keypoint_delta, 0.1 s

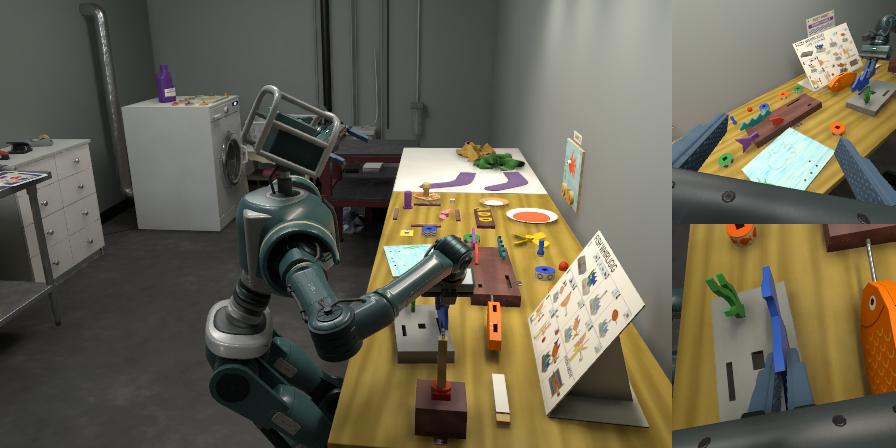R 227 611 1223, 2 82 57, 100 1 -4, 8. L 45 368 1813, 75 27 -60, -65 44 -62, 110. Base. Camera 709, -1 32 95, 100 3 0

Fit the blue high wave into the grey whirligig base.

R500503500508500500492500500
